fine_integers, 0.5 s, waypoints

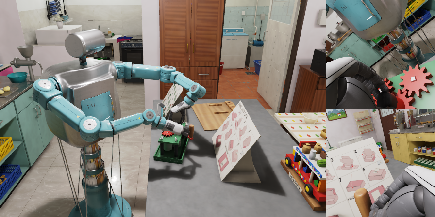R 586 193 195, 17 80 -57, 98 -21 0, 0, tips 14 38 125, 18 50 125, 6 44 72. L 471 267 179, 0 -2 -100, 66 75 -1, 24, tips 17 -27 124, 24 -66 125, 6 -66 125. Base. Camera 1219 -805 854, -57 72 -41, 79 62 -1
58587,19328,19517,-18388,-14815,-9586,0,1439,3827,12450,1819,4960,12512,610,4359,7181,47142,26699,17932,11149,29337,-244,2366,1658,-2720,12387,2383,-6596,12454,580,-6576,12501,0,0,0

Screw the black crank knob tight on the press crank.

58573,19316,19487,-18384,-14816,-9583,0,1484,4216,12378,1768,5262,12508,608,4358,7169,47108,26679,18003,16915,26394,-83,2748,1691,-2581,12392,2370,-6848,12463,574,-6846,12499,-2,2,0
